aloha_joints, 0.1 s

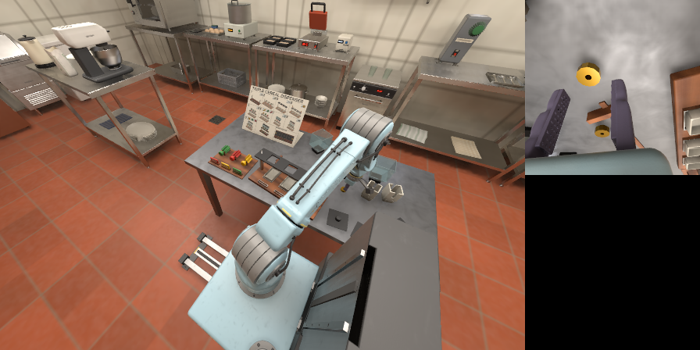R joints 108 55 1 90 -13 40 -100, -109 -544 70, -1 1 -100, 26 97 0, 46. Torso joints 534. Base. Camera -20 118 778, 34 -55 -76, -85 -52 0
[1.883, 0.960, 0.021, 1.579, -0.225, 0.703, -1.752, 0.64, 0.534, 0.000, 0.000, 0.000]

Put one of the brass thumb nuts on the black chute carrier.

[1.866, 1.018, 0.021, 1.504, -0.217, 0.717, -1.732, 0.64, 0.534, 0.000, 0.000, 0.000]
